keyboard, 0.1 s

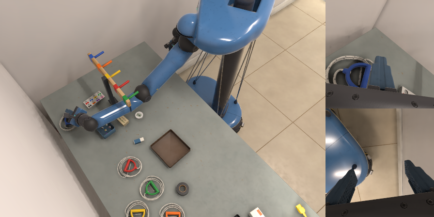R 25 1614 1458, -9 100 1, -66 -7 75, 94. L -580 1310 785, -73 38 57, 47 -33 82, 0. Base. Camera 2191, -4 86 52, 100 4 0

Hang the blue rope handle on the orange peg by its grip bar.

L> f2 k2 z35
